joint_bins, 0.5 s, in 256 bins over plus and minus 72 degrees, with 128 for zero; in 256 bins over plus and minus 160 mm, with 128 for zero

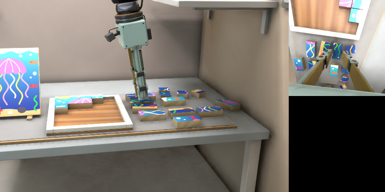R joints 28 54 83 -14 39 72, 831 -481 807, 0 -17 -99, 100 1 0, 44. Torso joints 76. Base. Camera -298 -250 1164, 93 -20 -31, -20 -98 2

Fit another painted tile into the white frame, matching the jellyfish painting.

128 129 128 128 127 129 63 128 128 128 128
